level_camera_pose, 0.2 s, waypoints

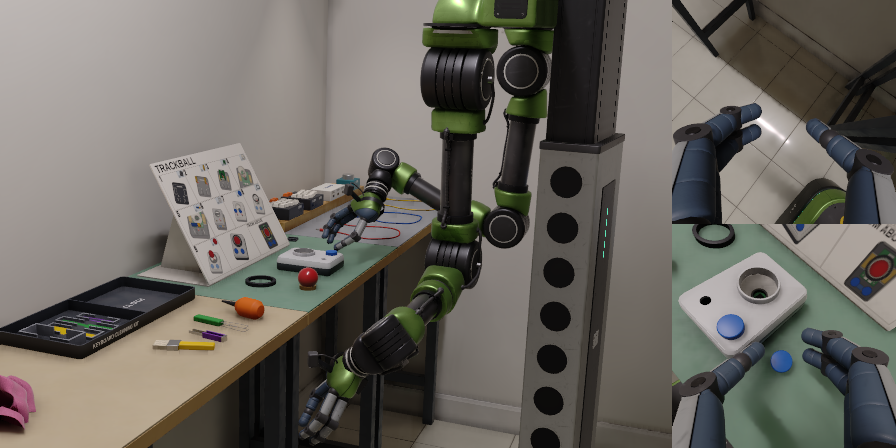R 8 524 2119, -68 71 -18, -43 -20 88, 37, tips 0 -28 146, 12 26 146, -12 26 147. L -35 719 1484, -56 82 -11, -20 0 98, 44, tips 0 31 145, 12 -30 147, -12 -30 146. Base. Camera 1379, 1 22 98, 100 -2 0
R502631780432571482457480588037t500500500i500500500m500500500 L491680621444582489480500598044t500500500i500500500m500500500 B500500500

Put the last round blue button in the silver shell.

R502633780432571481455480587036t500501500m500500499
